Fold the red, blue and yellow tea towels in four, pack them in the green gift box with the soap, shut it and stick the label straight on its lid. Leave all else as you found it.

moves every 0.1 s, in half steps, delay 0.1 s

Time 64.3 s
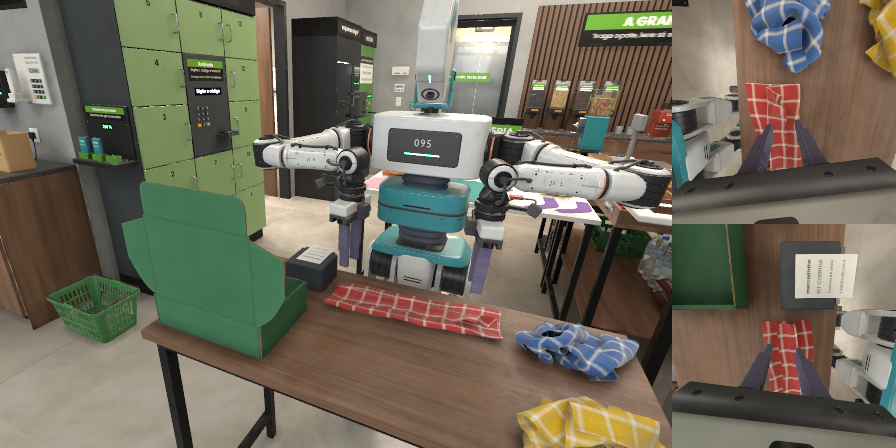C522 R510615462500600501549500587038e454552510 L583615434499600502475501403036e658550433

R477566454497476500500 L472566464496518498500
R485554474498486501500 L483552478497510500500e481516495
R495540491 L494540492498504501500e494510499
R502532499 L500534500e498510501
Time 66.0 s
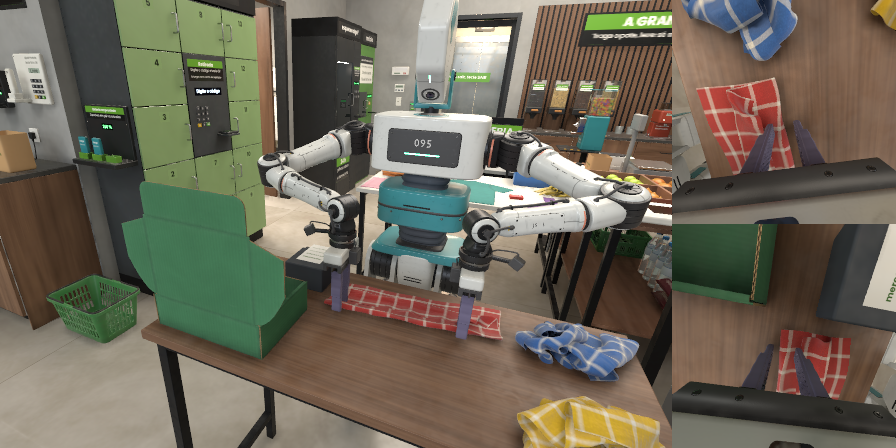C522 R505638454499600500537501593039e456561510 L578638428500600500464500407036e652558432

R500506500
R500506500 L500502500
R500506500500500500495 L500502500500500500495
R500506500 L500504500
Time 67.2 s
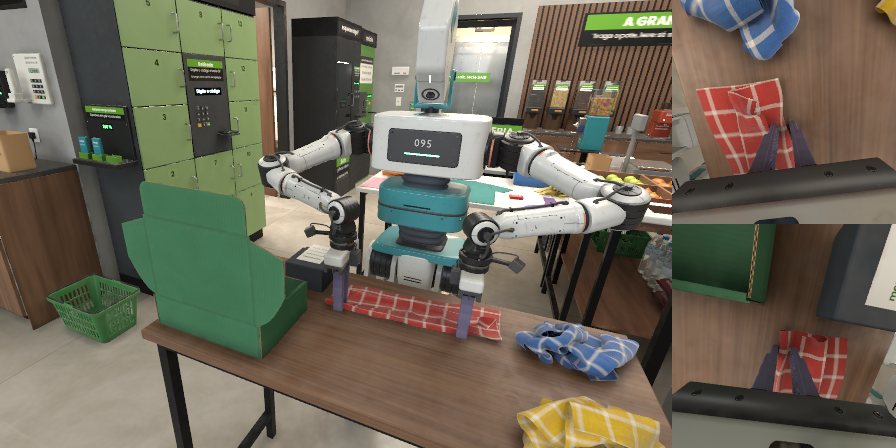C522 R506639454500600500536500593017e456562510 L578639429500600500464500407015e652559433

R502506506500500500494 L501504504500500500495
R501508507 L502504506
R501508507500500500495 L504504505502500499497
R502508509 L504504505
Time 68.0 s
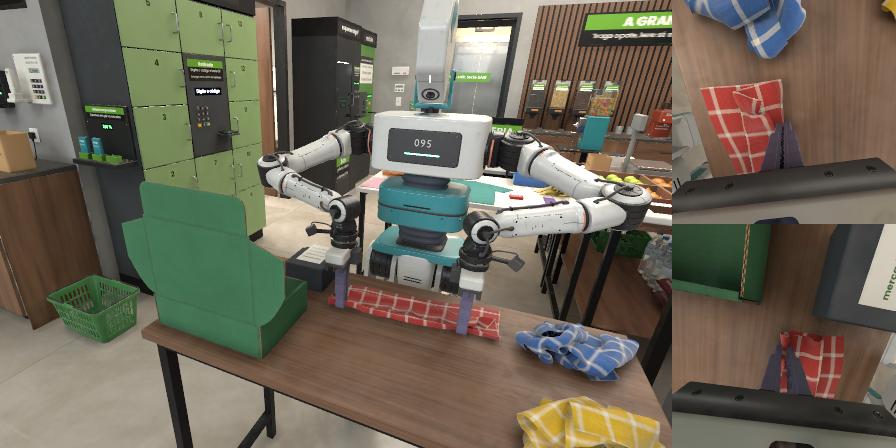C522 R507639456499600498536502593008e455562511 L579639431499600499464499407002e653559433

R502508509 L504506505
L504506505
L502504503
hold
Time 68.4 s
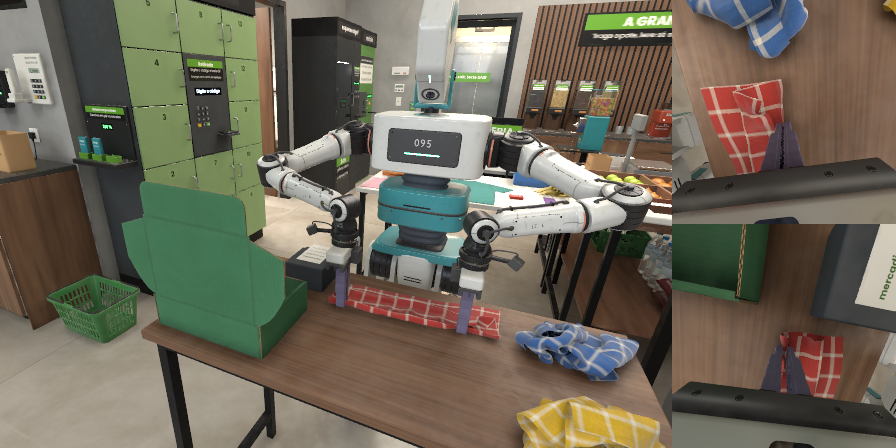C522 R507639457499600498536502593008e455562511 L579639431499600500464499407002e654559433

hold
hold
R501494504504502499500 L503492500
R502482506 L503478500502500499500
R500472503502502499500 L502470499
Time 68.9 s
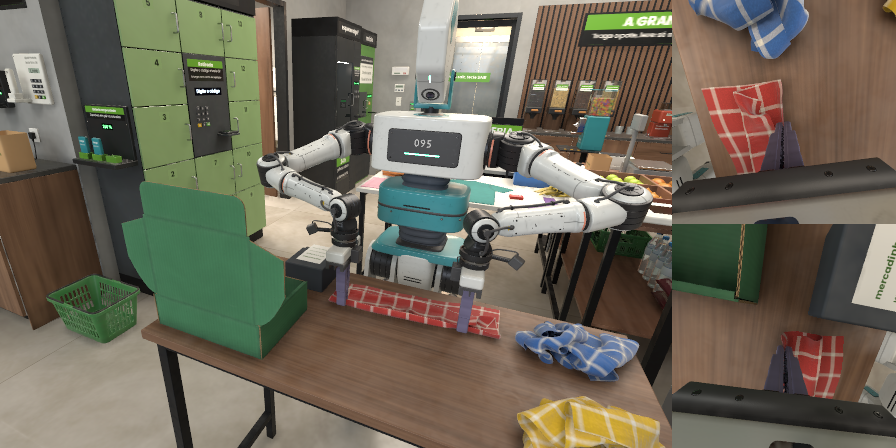C522 R507637457500600500537500593003e455561511 L579637431499600500464500407002e654558433

R500470503 L504470499500502497500
R501470502503502500500 L503470498
R501468502503504500500 L502468499
R504464502 L503464498
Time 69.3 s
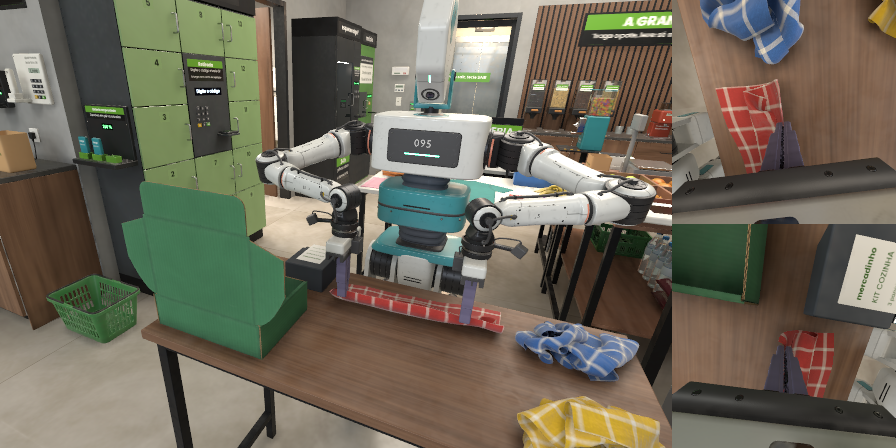C522 R507630458500600501539499592003e455558511 L580630431500600500464500407002e654555433

R504458502 L505460496
R507456502 L506458498500502500500
R507458502 L506456498
R507458502 L505456496
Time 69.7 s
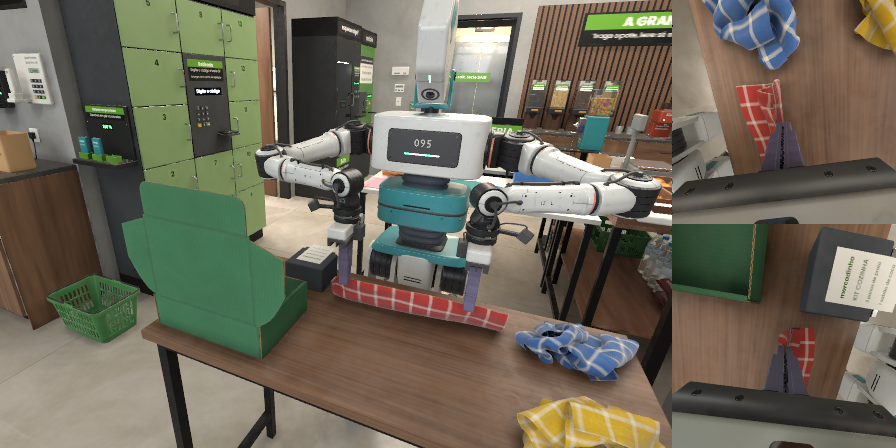C522 R509621458500600501539499592003e455555510 L581621431500600500463500407002e656552433

R507456502 L506456495502502499500
R507456502 L506456498
R507456502500502500500 L505456496
R506456501 L506458498
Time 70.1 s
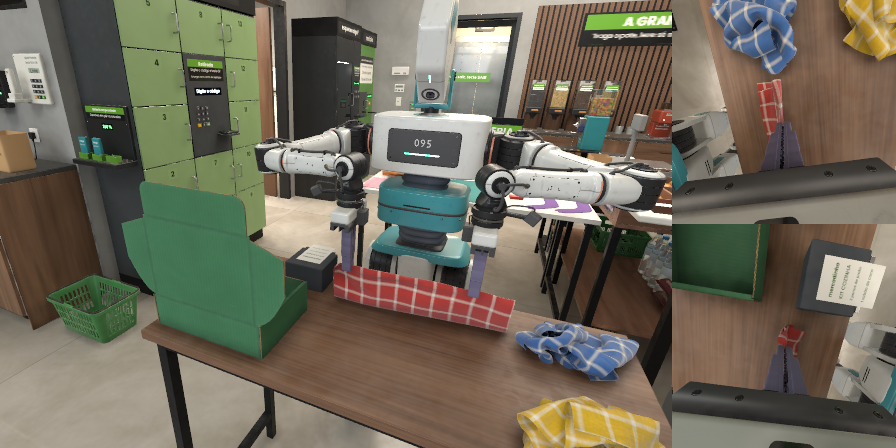C522 R510611459500600501540499592003e455550509 L582611430500600501462501408002e657548433

R507458502e502470493 L505456496e503476500
R507456502e504472492 L506456495500502500500e504476502
R507456502e504478492 L506456495e504478499
R507458502 L506458498
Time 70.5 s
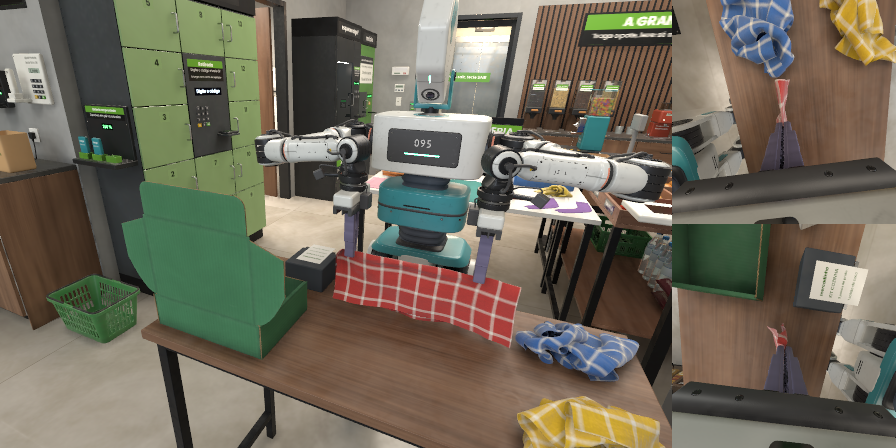C522 R512601459500600501540499592003e455545507 L583601429500600501461501408002e658543433

R506456501 L506456498
R506456501 L506456498499502498500
R507460502e503466498 L505460496
R504476502 L503476498
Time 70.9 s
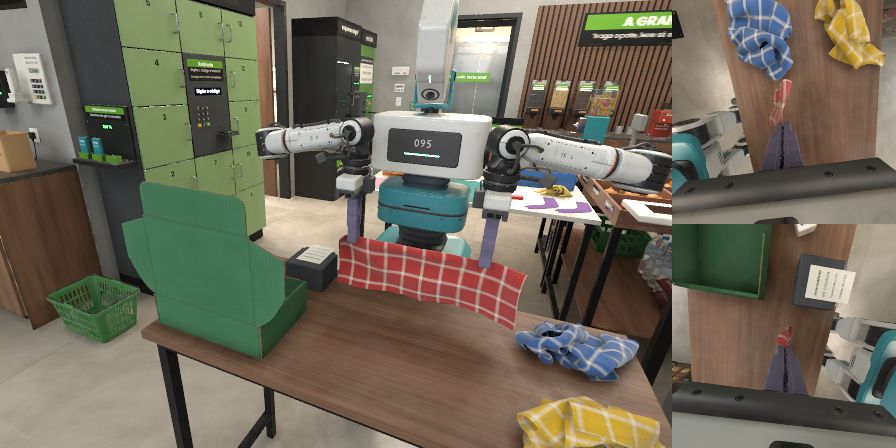C522 R513593459501600501540499592003e456541506 L584592429500600500460500408002e658540433

hold
hold
R500502500500502500500
hold
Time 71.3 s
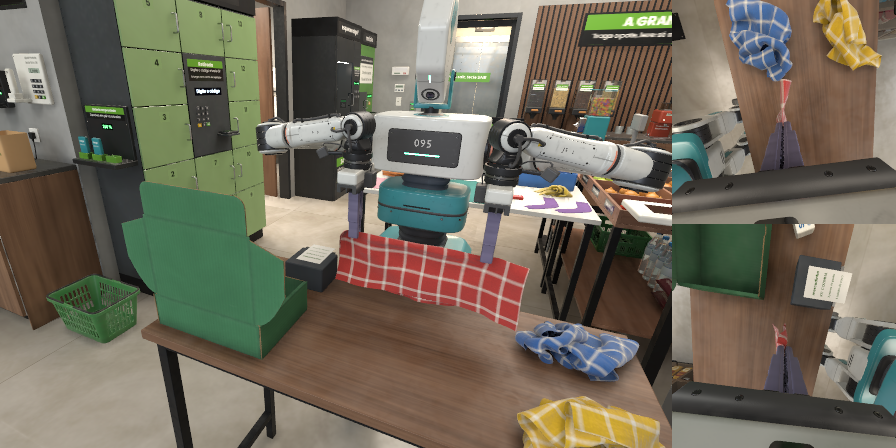C522 R513591459501600501540499592003e457538506 L584590428500600500460500408002e657539433

hold
hold
hold
hold
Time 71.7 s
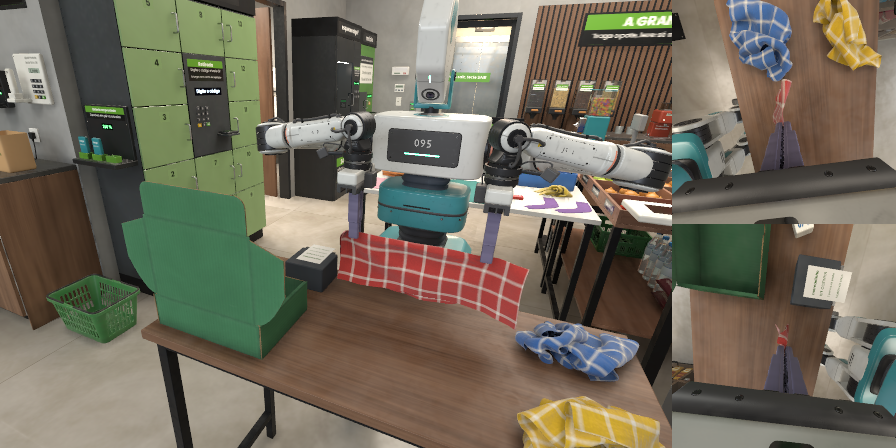C522 R514591459501600501541499591003e457538506 L584591428500600500460500408002e657539433

hold
hold
hold
hold
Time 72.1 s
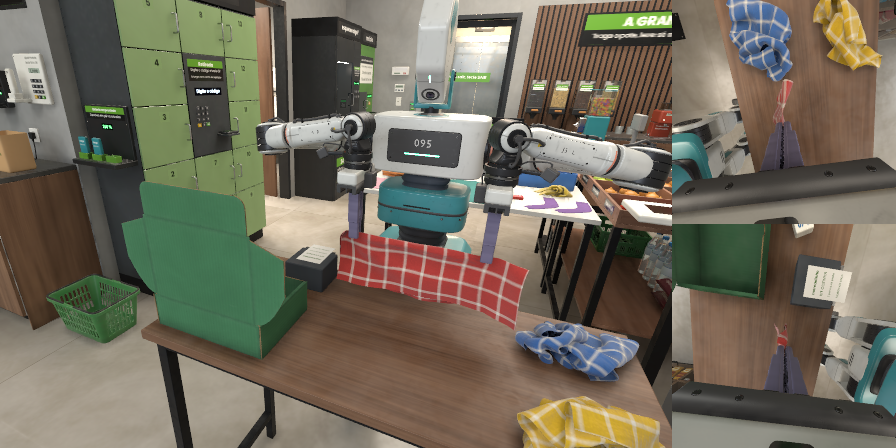C522 R513591459501600501541499591003e457538506 L584591428500600500460500408002e657539433

hold
hold
hold
hold
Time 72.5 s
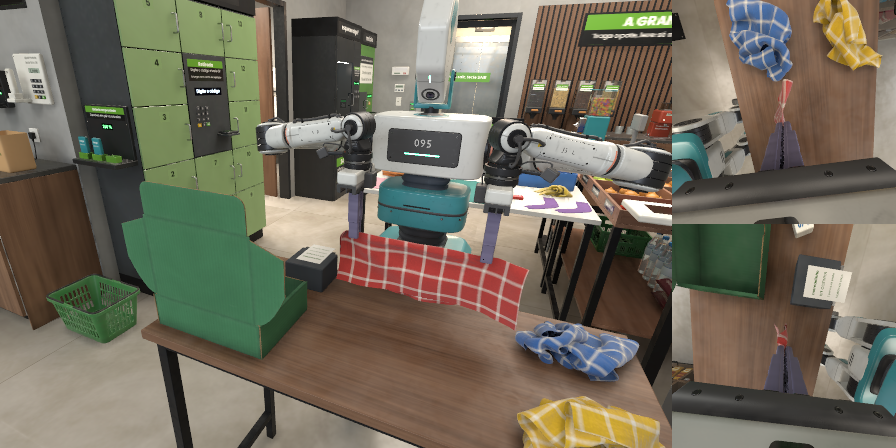C522 R513591459501600501541499591003e457538506 L585591428500600500460500408002e657539433

hold
hold
hold
hold
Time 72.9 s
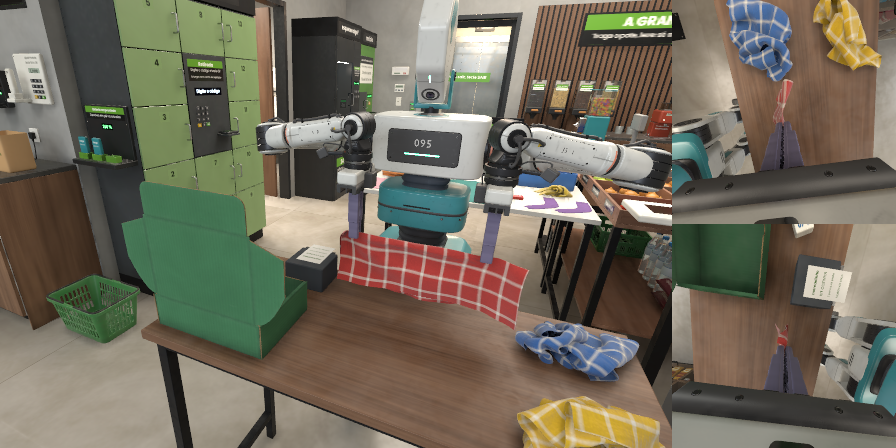C522 R513591459501600501541499591003e457538506 L585591428500600500460500408002e657539433

hold
hold
hold
hold
R487502480498500501500 L488502479498500501500
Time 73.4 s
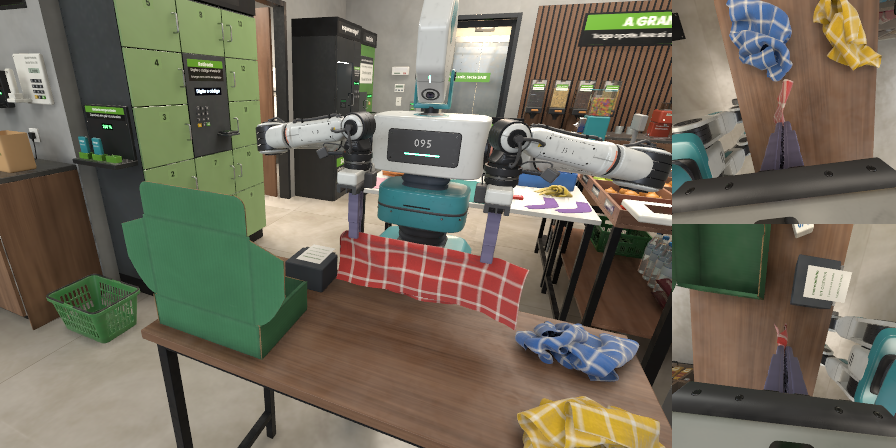C522 R513591459501600501541499591003e457538506 L585591428500600500460500408002e657539433

R474504457495500504500 L477504457497500502500
R471506449495500504500 L472508448496500501500
R473506450494500502500 L473506450494500502500
R473504450494500502500 L473504453492500503500
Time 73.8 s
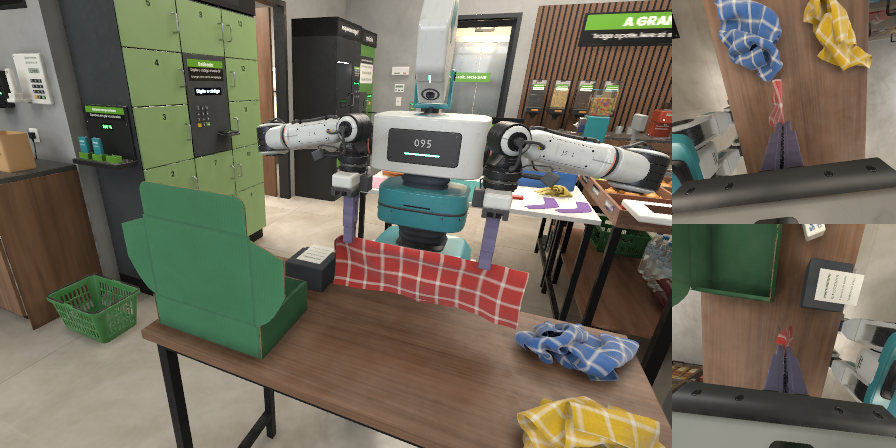C522 R509592451499600498540502591003e458539504 L580592420499600498460498408002e652540431

R472504451494498502500 L473506450492500503500
R472506451492498503500 L473508450494500502500
R472506451492500503500 L472506451494500502500
R472504451494500505500 L472504451494500502500e475492494
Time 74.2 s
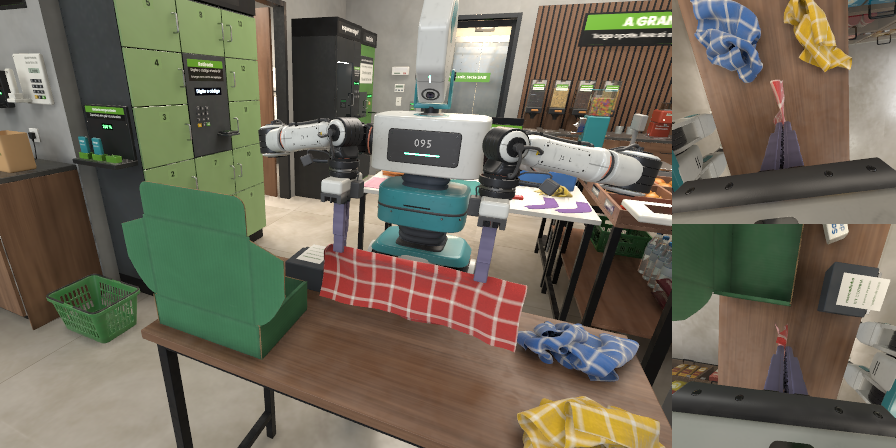C522 R503593441498600494539506592003e459539503 L574593410498600495460494408002e648540430

R472504451494500505500e511494489 L473506450494500502500e472494494
R476508450492500503500e511492489 L476508450492500503500
R479510450490500503500e510498490 L477510452491500505500
R479512453491500505500e511504489 L480512452488500504500
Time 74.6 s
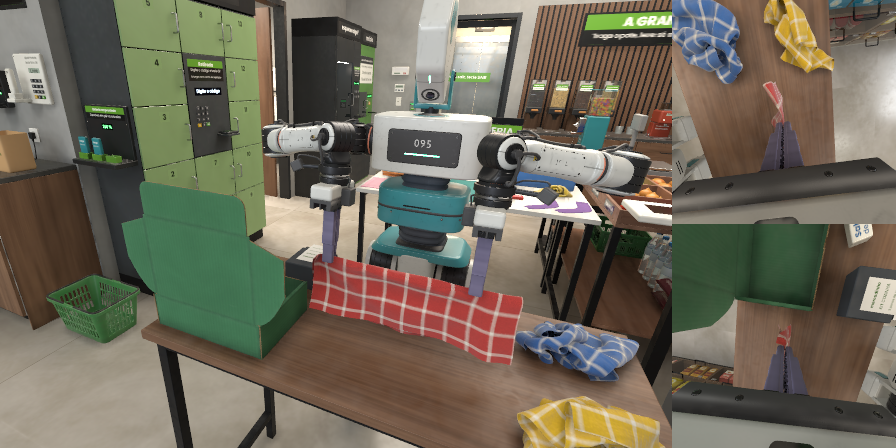C522 R497595428495599489539512591003e462539499 L568595398495599490461489409002e641540428

R479512453491500505500 L480514452490500503500
R480512452490500503500 L480514452491500505500
R480514455491500505500 L482514458491500505500
R491516479492500503500 L491514482492500503500
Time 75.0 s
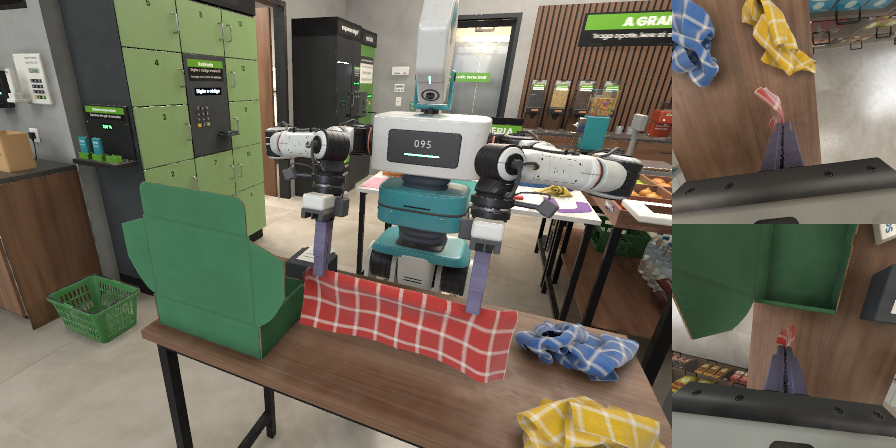C522 R492597418492598483539519590003e465540496 L563598387492598483461482410002e637542427

R502518506494500502500 L502518503494500502500
R505520519494500502500 L508520517494500502500
R508520519 L508520519496500501500
R508522519497500502500 L509520518496500501500
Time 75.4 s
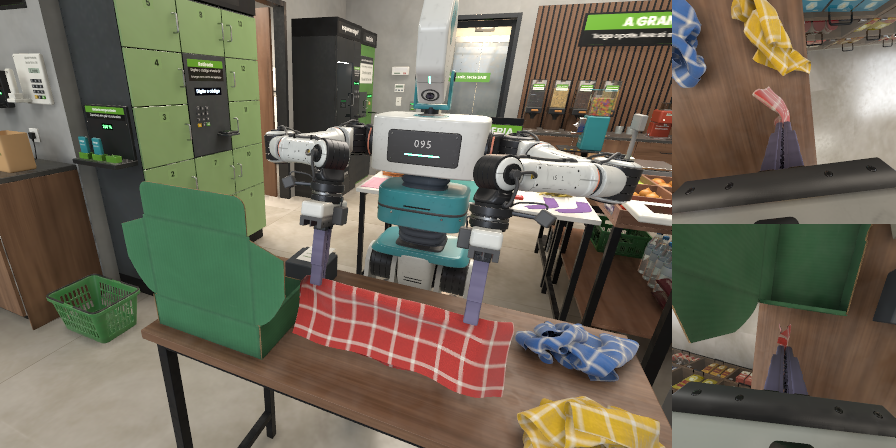C522 R492601419491597478538524589003e462543499 L564602388491597479461477411002e641544428

R509522518495500504500 L509522518497500502500
R510522523494500502500 L510524523495500504500
R511524527491500502500 L513524526492500503500
R511526530492502503500 L512524529491500505500
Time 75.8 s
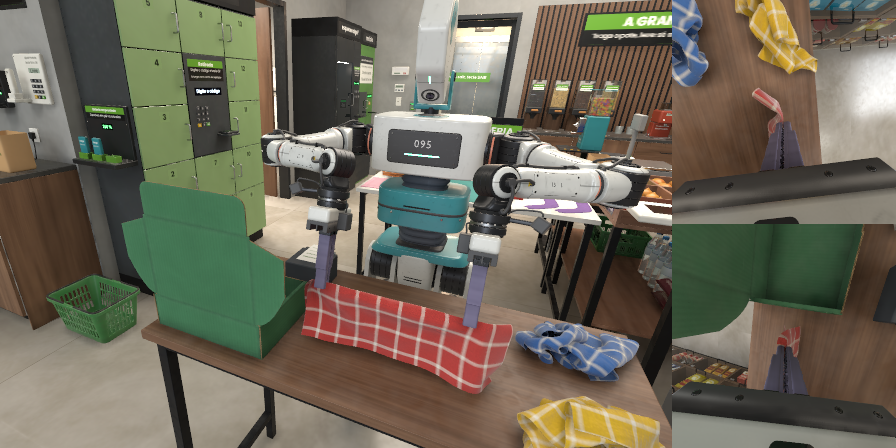C522 R495606423489596474538528588003e459546503 L566607393489596475462472412002e647547429

R513528530492500503500 L513526530490500503500e530506509
R512526529491500505500 L513528530491500502500
R511526530491500505500 L512526529492500503500
R512526529492500503500 L512526529492500503500
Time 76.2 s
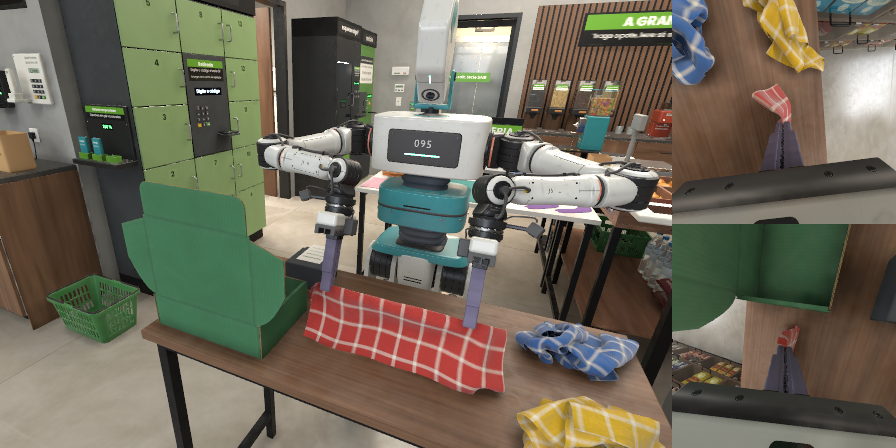C522 R497612430485593467537536586003e455549507 L568613399486594468463465414002e653549431

R512526529492500503500 L513526530492500503500
R512526529492500503500 L513526530491500505500
R513526530492500503500 L514526527491500505500
R513526530491500505500 L514526527492500503500
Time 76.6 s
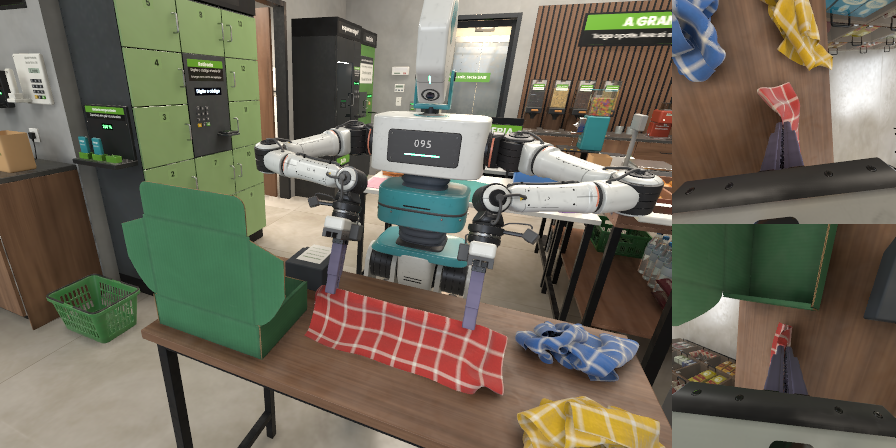C522 R500617436484591462536541584003e454552510 L571618405483591462464459416002e657552433

R511526530491500505500 L512526529491500502500
R511524527492500503500e496510508 L511522527490500503500
R508520524492500503500 L511518524491500505500
R510518523492500503500 L511518524492500503500
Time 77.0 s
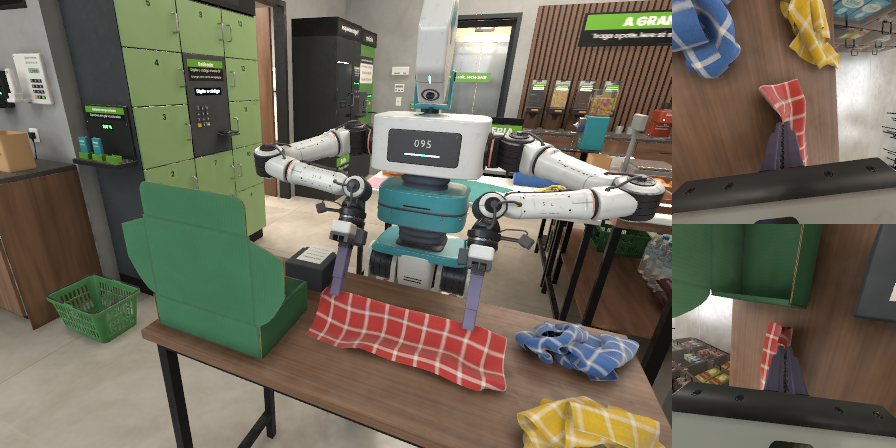C522 R503623442481588456535548581003e453555512 L574623411481588456465452420002e661555435

R510518525492500503500 L511520524492500503500
R510518525492500503500 L510518523492500503500
R511518524492500503500 L511518524492500503500
R510520523492500506500 L511518524492500503500
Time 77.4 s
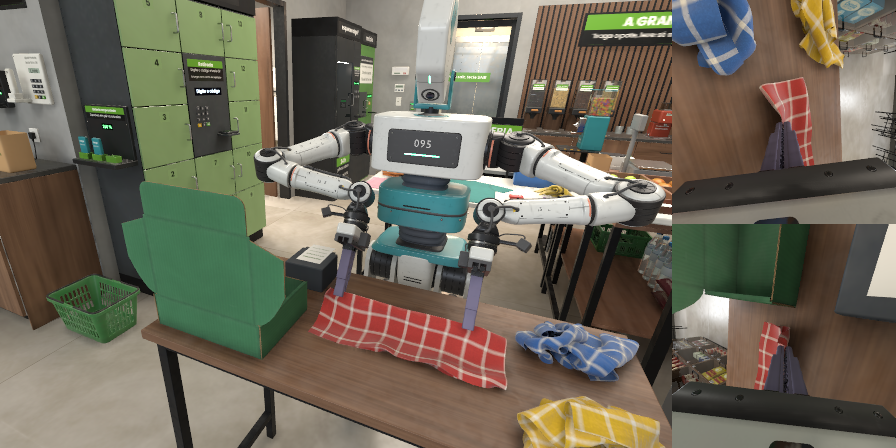C522 R505627448479584450533555577003e453560514 L576628417478584450467446423002e664559438

R510518523491500505500 L511518524492500503500
R510518525492500503500 L510518523491500502500
R510518525492500503500 L511518524490500503500
R511518524492500503500 L511518524491500505500
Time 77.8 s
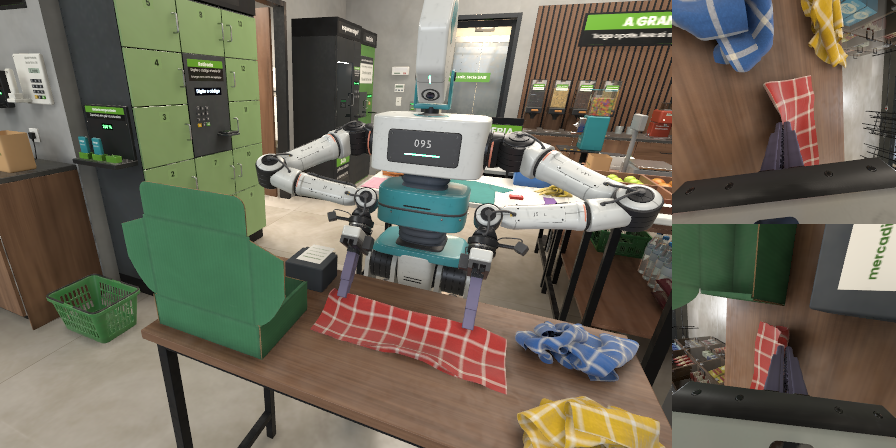C522 R507631453476580445532560574003e453564515 L578631422476581446468441426002e666562440

R510518523492500503500 L510518523492498503500
R505510513 L505510513
hold
hold
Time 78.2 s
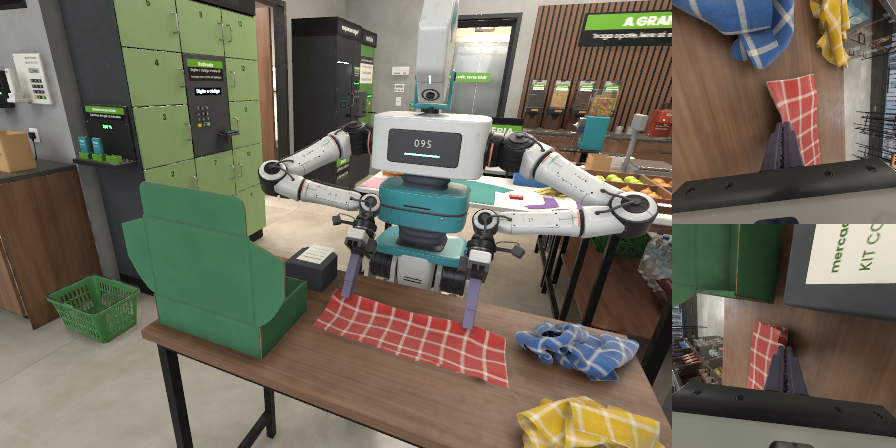C522 R509634457475577441530564571003e455568515 L580634426475577441470436429002e667567442

hold
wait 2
R498500501498502501508 L500500500498502501510
R500498503498502501519 L501498502498502501520
L502498503
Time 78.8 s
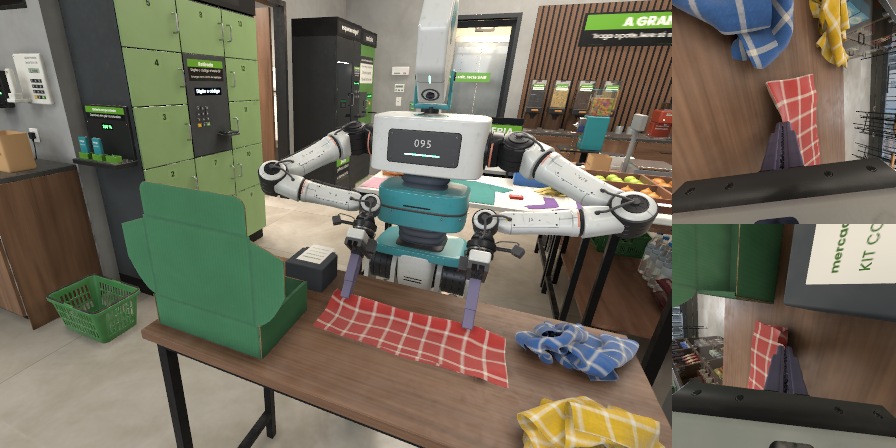C522 R509634457474576441530564570003e455569515 L580634426474577441469436430002e667566442

R501496502500500500521 L501496502500500500522e495492497
R500496503502500499500 L501498502
R502498503502500499505 L501500504502500499507
R504500505502500499500 L502498506
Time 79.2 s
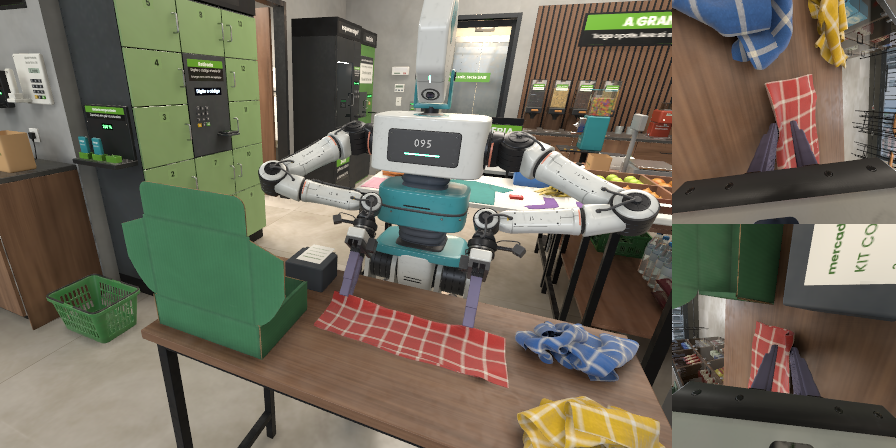C522 R509634458474577441531564570026e455568515 L581634427474577441469436430025e667565442

R503498508503500498500 L502496506503500498500
R507494515513500495500 L507494515513500495500
R510490523525500490500 L511490524524500489500
R512488529529500488500 L513488530529500488500
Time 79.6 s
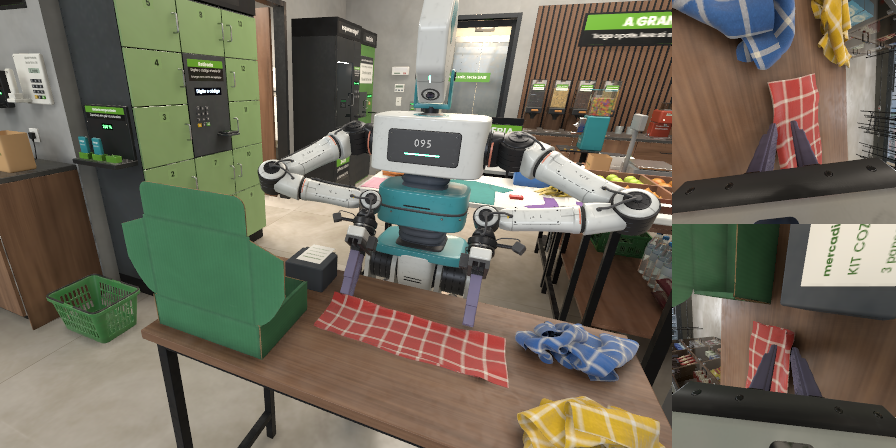C522 R510633460476580445532560573026e454567515 L581633429476580445468440427025e667564441

R512488531529500488500e489470499 L513488530530500487500
R513486530529500488500 L513488530530500487500
R514484527529502488503 L512486529529498488504
R506478518524504489500 L503482520524490492500
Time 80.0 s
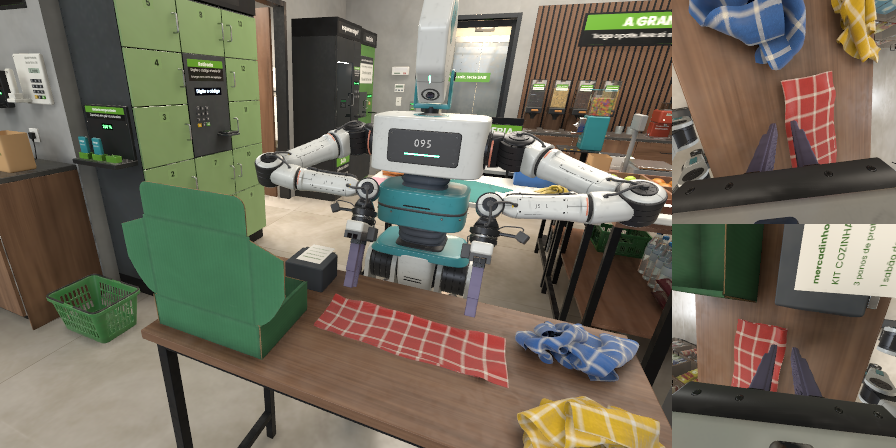C522 R513630466484592464537539584026e453562515 L584630435484592464463461416025e667558439

R497470510517508489507 L495476509519482495507
R494470505514512492500 L491474505516478498500
R494470502514512492503 L490474503516478498504
R496468501514512492500 L488476504516478498500
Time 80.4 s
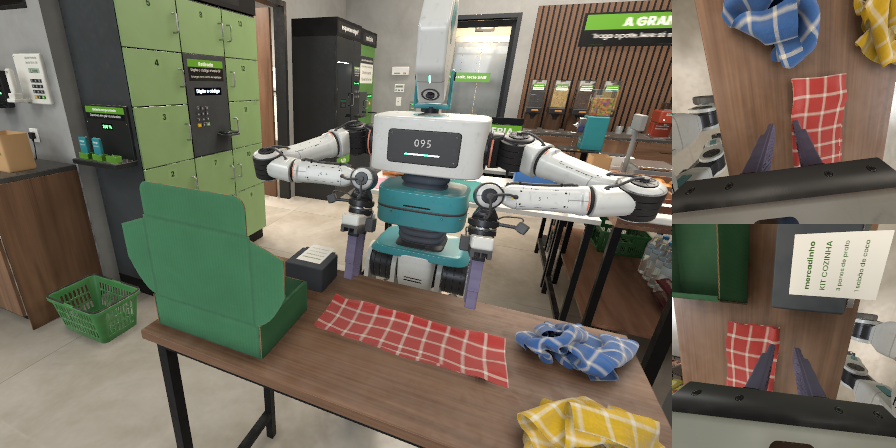C522 R513624469490597479544523587033e452557515 L584625438491597478472476407032e663556437

R494468502514510492504 L488474504516478498503
R494470502514510492500 L489474506516478498500
R493470501512512493500 L488474504516476498503
R488472497509510495500 L480478498510472500500
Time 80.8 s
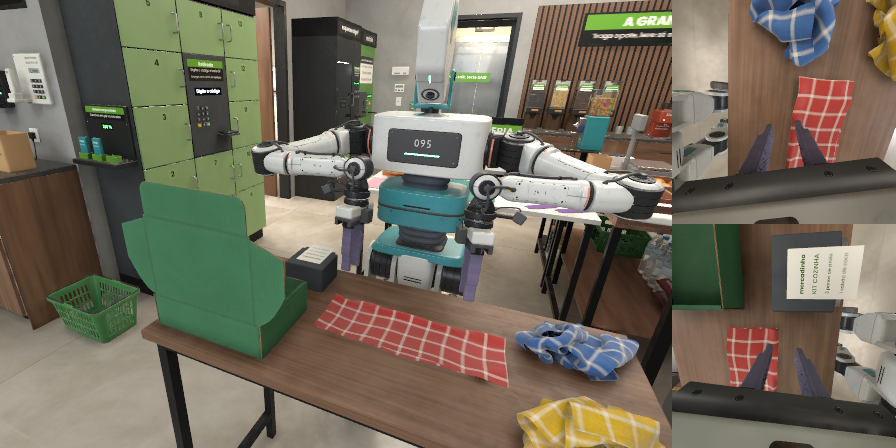C522 R512617470495599490553511584040e451554515 L581619439496599489488489401039e658554434

R479474493503508498505 L474482490504468499500
R477474493502508499500 L471484489503468500500e465492487
R477474493502510499500 L470484488501468502505e466490489
R480476490502510499500 L470484488501466502500e469492489
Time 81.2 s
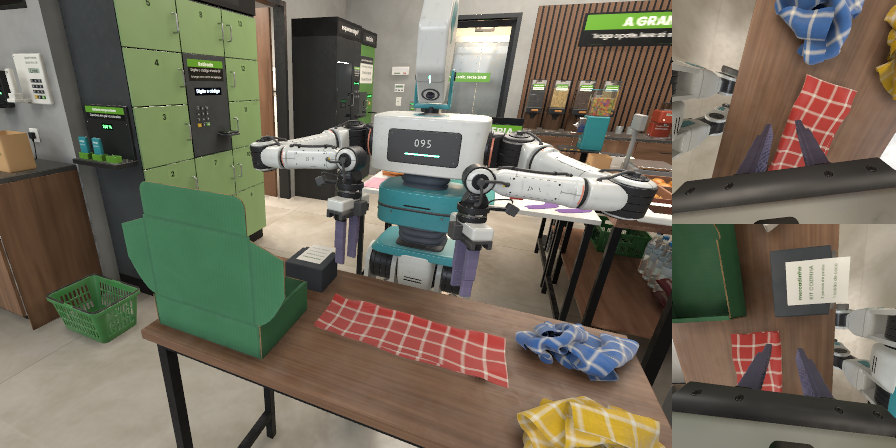C522 R508611468498600495559506581045e450551517 L576615438498600494511495401042e652552431

R479476489502508499505 L470484488503466500500
R478476492503508500500 L470484488503466500500
R477474493503508500500 L471484489503466500505
R478474492502508499500 L471482489501466502500
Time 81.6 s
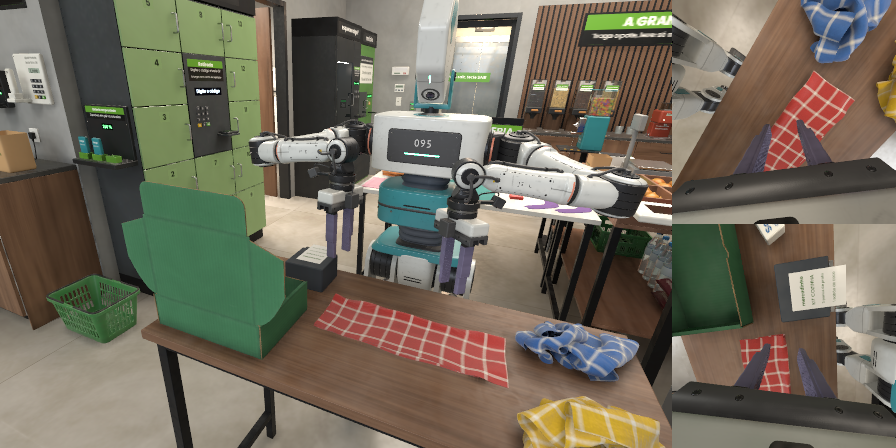C522 R503605466498600497565504576050e448548518 L569611435499600496540497408053e642551429

R478476492502508499505 L470482488501468502500
R477476490502508499500 L470484488503468500500
R477474490502508499500 L470484488503466500505
R478476492502508499500 L471484489501466502500
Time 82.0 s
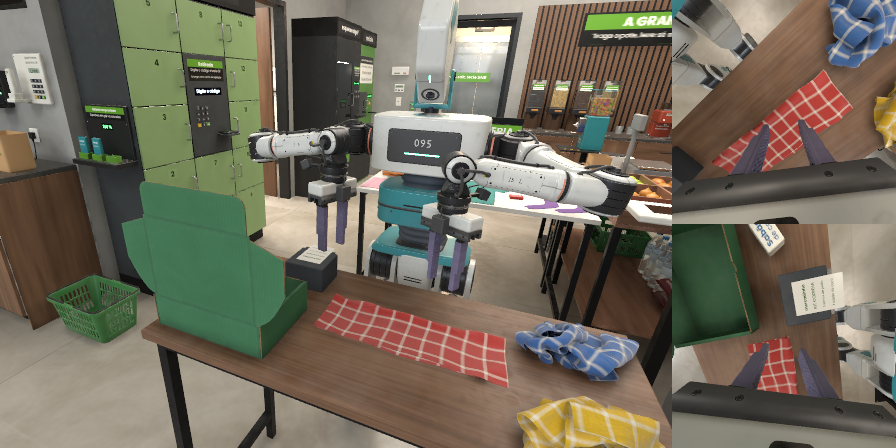C522 R498599464499600498569502572055e448545520 L562607432500600498562498422058e635550427

R478476492502510499505 L471484489501466502500
R478474492502510499500 L470482488503468500500
R478476492503508500500 L471484489503470500500
R486486495 L482490494500480500500
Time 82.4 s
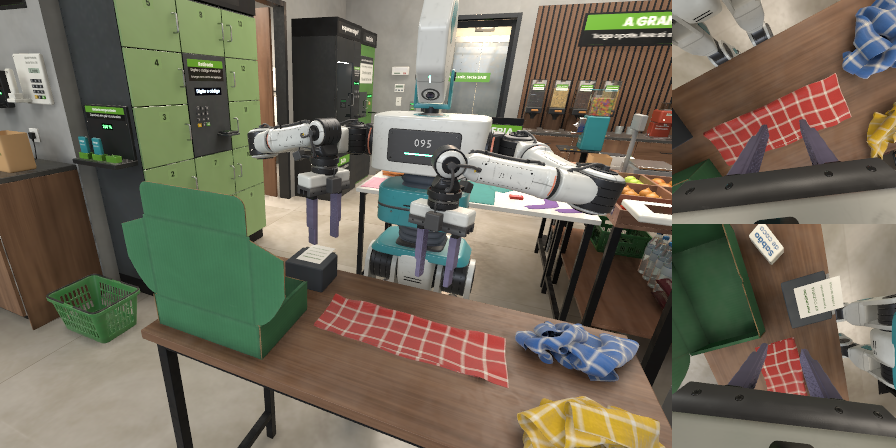C522 R494594463500600499574501567060e447543520 L556604430500600499578500438057e630549427

L496498498500494500503
hold
L500500500
hold
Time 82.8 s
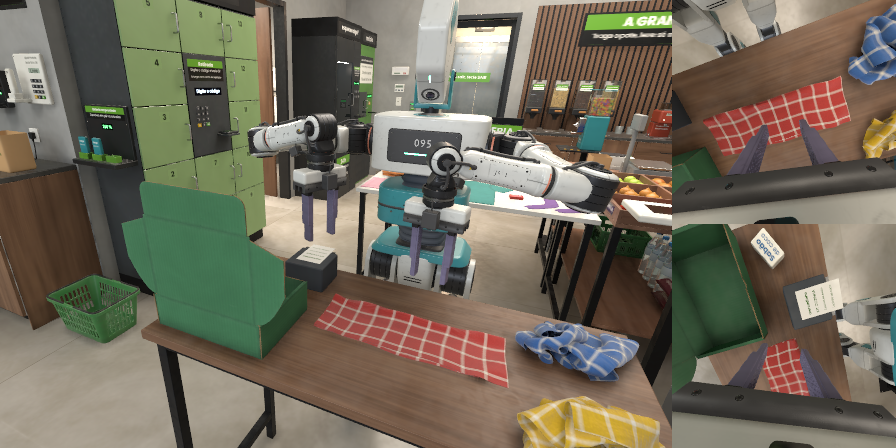C522 R492592462500600500575500566060e447543520 L554602429500600500583500445057e628548427

hold
hold
hold
L492526496500496500500
L484552492500492500500
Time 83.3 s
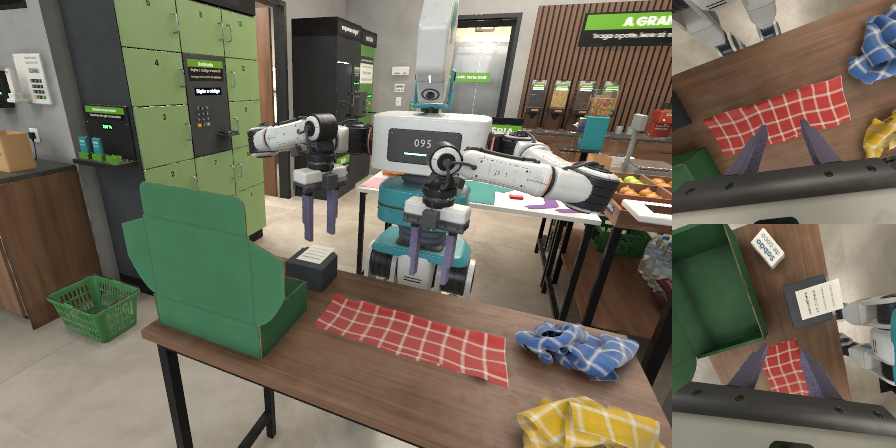C522 R492592462500600500575500566060e447543520 L554603429500600500583500445060e628548427

L479560493500490500500e484522502
L479558493498490501500e484520502
L481558492498490501500e482526504
L481558492500490500500e481528505
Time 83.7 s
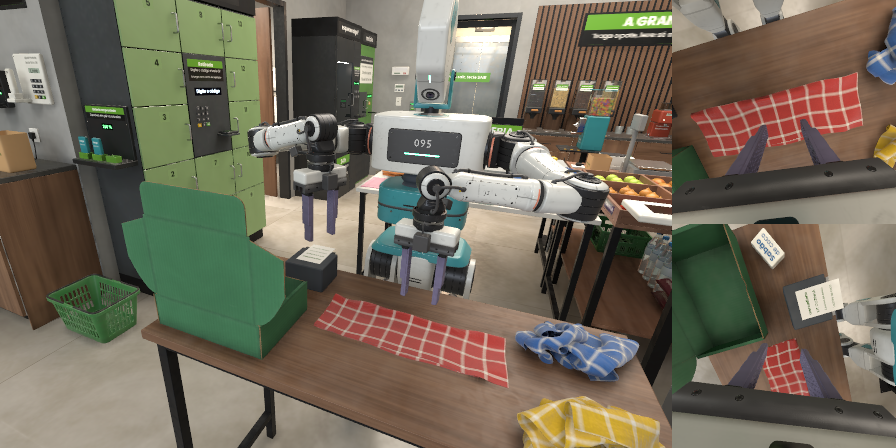C522 R492593462500600500575500566060e447543520 L550616428500600500587500451060e625553427

L480558490500490500500e484524505
L482556494498490501500
L489544496
L496532498
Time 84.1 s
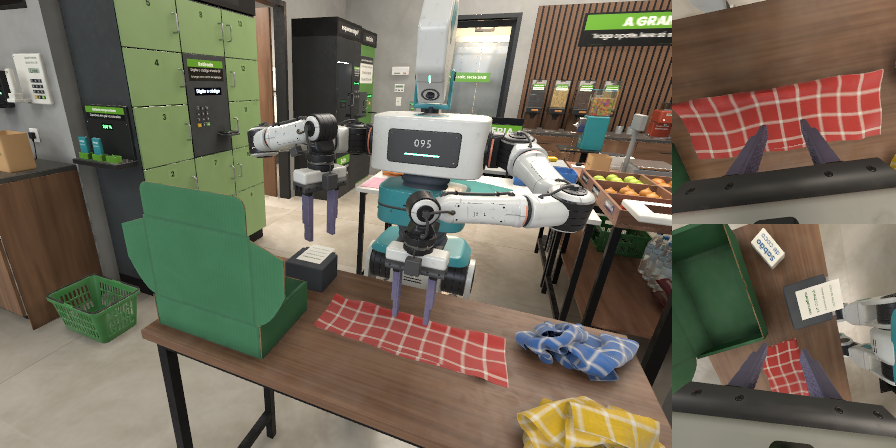C522 R492592462500600500575500566060e448543520 L546629426500600500591500458060e621559428

L500526500
L500528500
L500528500
L500524500
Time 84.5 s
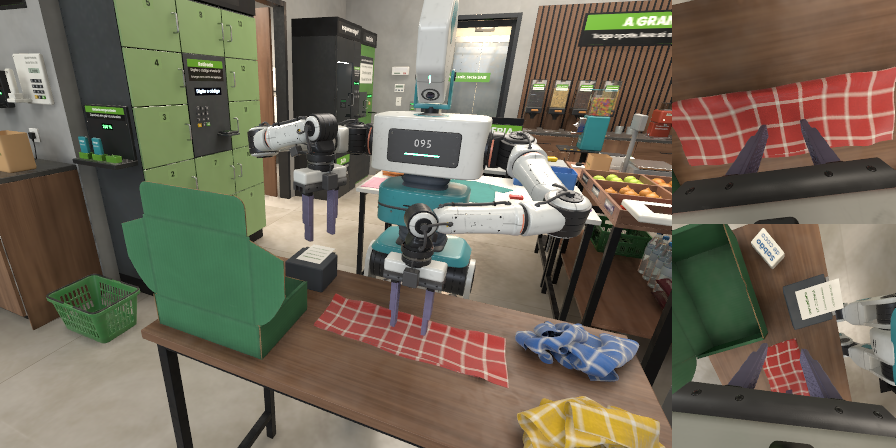C522 R492592462500600500575500566060e448543520 L545636426500600499591500458060e620563429

L500514500
hold
L500500500
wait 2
L500504500
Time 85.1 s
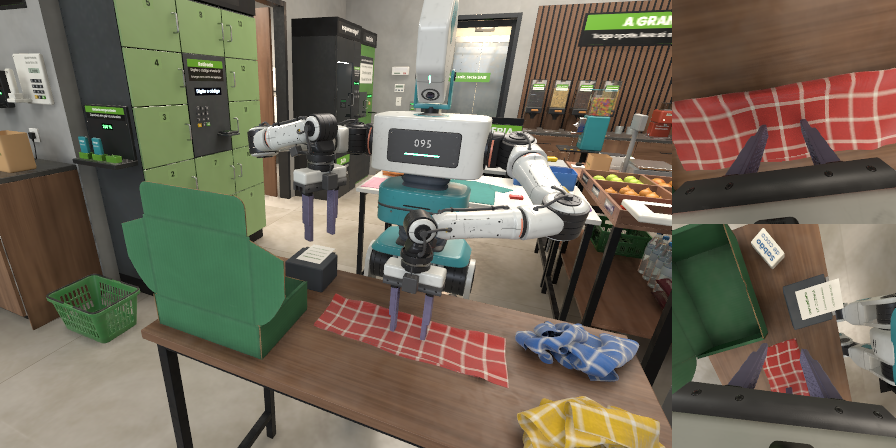C522 R492592462500600500575500566060e448543520 L545638426500600499591500458060e620564430

L500506500
L500508500
L500508500
L500508500
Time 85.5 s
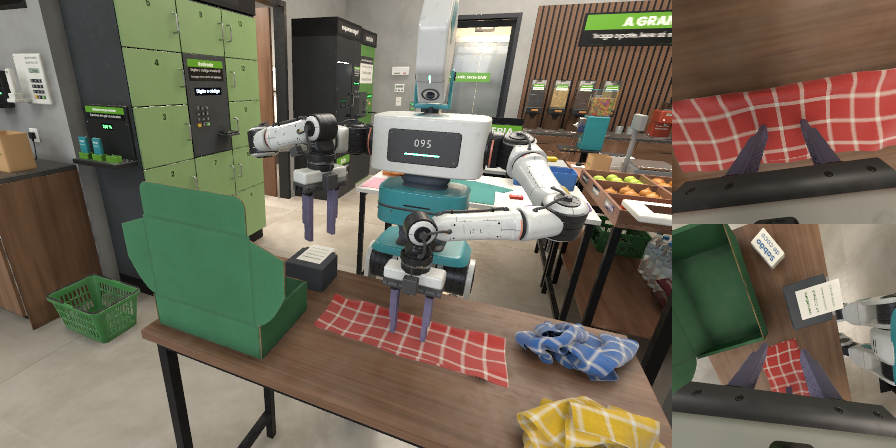C522 R492592462500600500575500566060e447543520 L545639426500600499591500458060e620565430

L500508500500500500497
L500510500
L500510500502500499493
hold
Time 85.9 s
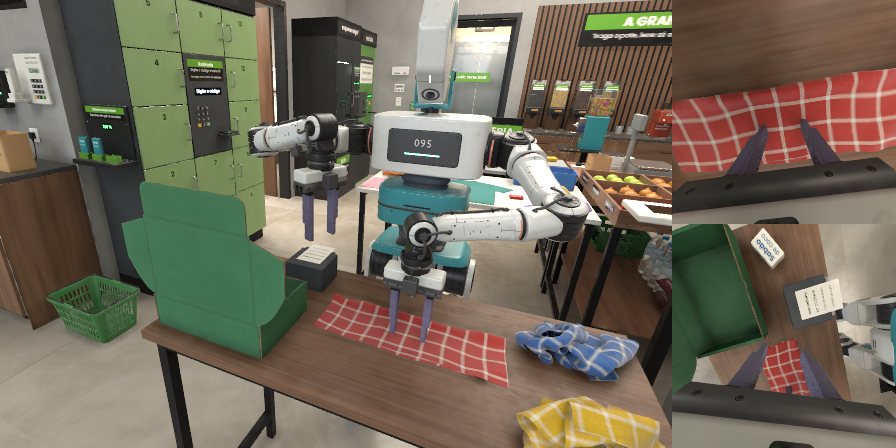C522 R492592462500600500575500566060e448543520 L545639426500600499591500458060e620565430

hold
L503508500
L503508500500500500493
hold
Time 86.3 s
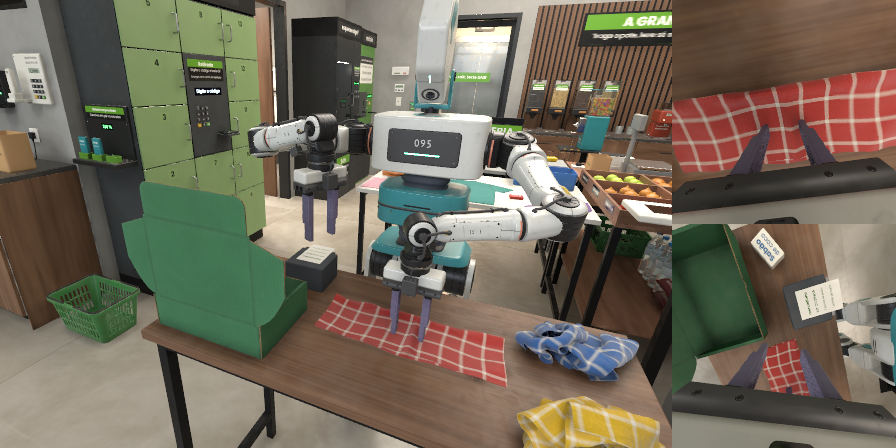C522 R492592462500600500575500566060e447543520 L545639426500600500591500458047e620565430

L501508502500500500493
hold
L501508502500500500493
hold
